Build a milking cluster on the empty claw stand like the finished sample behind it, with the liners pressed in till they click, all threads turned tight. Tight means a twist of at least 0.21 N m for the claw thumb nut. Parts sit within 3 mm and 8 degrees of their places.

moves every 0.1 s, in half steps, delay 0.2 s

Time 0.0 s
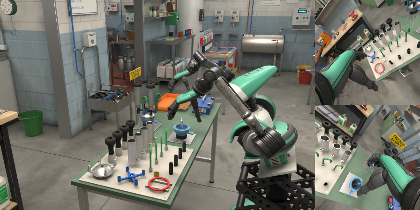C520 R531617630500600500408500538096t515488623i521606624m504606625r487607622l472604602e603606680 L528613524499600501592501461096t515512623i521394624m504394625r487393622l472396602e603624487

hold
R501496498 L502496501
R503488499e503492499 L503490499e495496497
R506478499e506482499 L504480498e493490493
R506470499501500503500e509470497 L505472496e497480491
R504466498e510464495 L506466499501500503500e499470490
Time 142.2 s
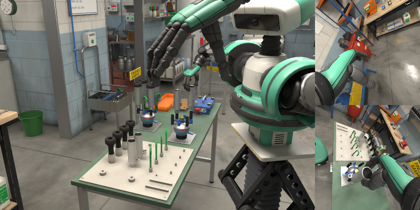C520 R548618654500600501417501444036t515520624i524571625m506571625r490543556l478542551e619560607 L514529362499600500599501512096t515512623i521394624m504394625r487393622l472396602e607527367

hold
hold
R500498500498500499500
R502502501
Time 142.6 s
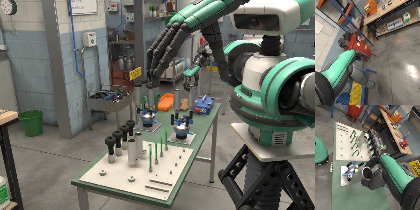C520 R548618654501600501417501444036t515520624i524571625m506571625r490543556l478542551e618560607 L514529362499600500599501512096t515512623i521394624m504394625r487393622l472396602e607527367

R502506501496502500500
R502506501494502501500
R502506501
R500508500498500499500
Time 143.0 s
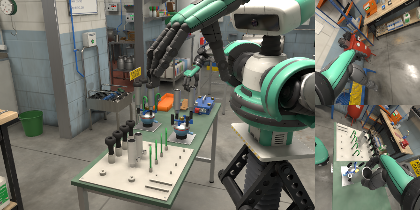C520 R548619654501600499417500444036t515520624i524571625m506571625r490543556l478542551e618560608 L514529362499600500599501512096t515512623i521394624m504394625r487393622l472396602e607527367

R498508499
R498508499
R498508499
R498508499
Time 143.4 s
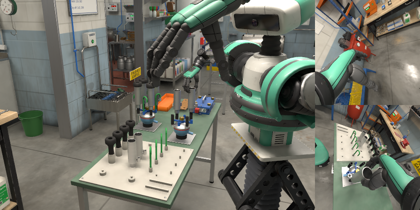C520 R549621654502600497417500444036t515520624i524571625m506571625r490543556l478542551e617561608 L514529362499600500599501512096t515512623i521394624m504394625r487393622l472396602e607527367

R498508499
R500508500
R501508498
R501508498
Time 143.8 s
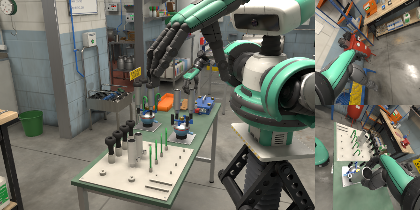C520 R548623654501600497417500444036t515520624i524571625m506571625r490543556l478542551e616562608 L514529362499600500599501512096t515512623i521394624m504394625r487393622l472396602e607527367

R501508498
R500508500
R500506500
R502502501
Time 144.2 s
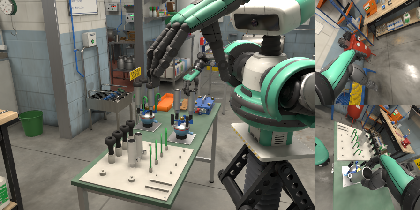C520 R548625654502600497417500444036t515520624i524571625m506571625r490543556l478542551e616562608 L514529362499600500599501512096t515512623i521394624m504394625r487393622l472396602e607527367

hold
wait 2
R502500501t501514497i499493498m500493498
Rt501500500i500499500m500499500
R500498500t500499500i500501500m500501500
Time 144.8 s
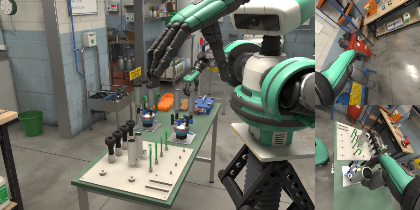C520 R549626654501600497417500444036t515520624i524571625m506571625r490543556l478542551e616563608 L514529362499600500599501512096t515512623i521394624m504394625r487393622l472396602e607527367

Rt500499500i500502500m500502500
Rt500499500i500502500m500502500
R500500500t500498500i500503500m500503500
Rt500495500i500506500m500507500r500498503l500500502
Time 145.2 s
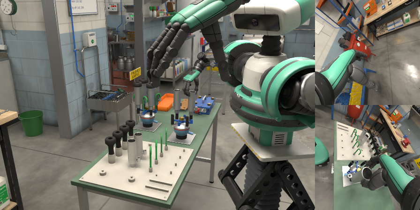C520 R549626654501600497417500444040t515518624i524573626m506572626r490543556l478542551e616563608 L514529362499600500599501512096t515512623i521394624m504394625r487393622l472396602e607527367

Rt500497500r500497504l500499503
Rr500498507l501497504
Rm500501500l501498505
R500498500i499500500r500500504l500500503
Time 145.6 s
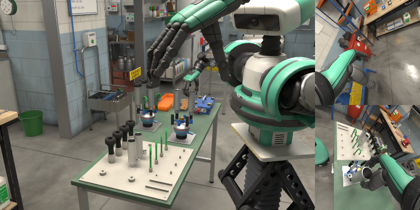C520 R549626654501600497417500444050t515514624i524579625m506579626r490541559l478541553e616563608 L514529362499600500599501512096t515512623i521394624m504394625r487393622l472396602e607527367

R500496500l500501503
R500486500r500500502l500500502
R500472500
R500458500500488500500
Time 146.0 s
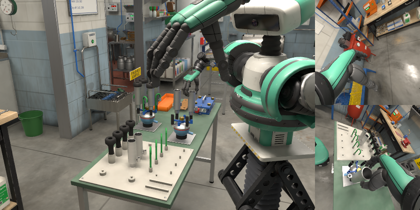C520 R549626654501600497417500444051t515514624i523580625m506580626r490540564l478540558e616563608 L514529362499600500599501512096t515512623i521394624m504394625r487393622l472396602e607527367

R501446498500468500500r500500501l501500501
R486452489500446500500
R465476470500434500500
R441502448500434500500
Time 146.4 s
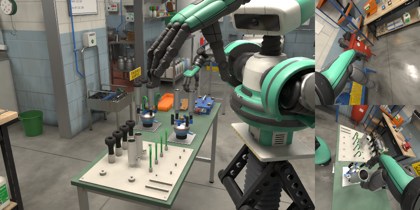C520 R549618654501600498423500436051t515514624i523580625m506580626r490540566l478539559e615561609 L514529362499600500599501512096t515512623i521394624m504394625r487393622l472396602e607527367

R424522429500442500500
R415534419500450500500
R411538416500458500500
R410540415499464502500
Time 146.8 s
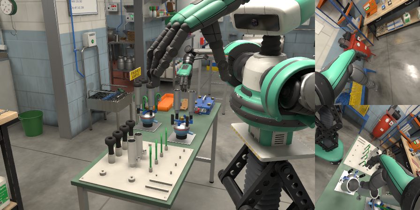C520 R538617644502600499459500409051t515514624i523580625m506580626r490540566l479539560e603560613 L514529362499600500599501512096t515512623i521394624m504394625r487393622l472396602e607527367

R411542416499466502500
R411544416499466502500
R413546417499468502500
R415548419500468500500
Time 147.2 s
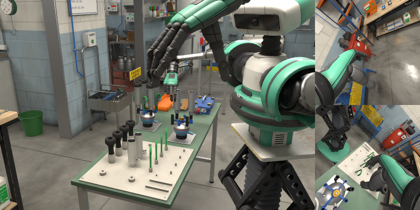C520 R519625626502600500486500401051t515514624i523580625m506580626r490540566l479539560e590561615 L514529362499600500599501512096t515512623i521394624m504394625r487393622l472396602e607527367

R415550419502468501500
R412550419501468503500
R415552419499470502500
R416552420499470502500
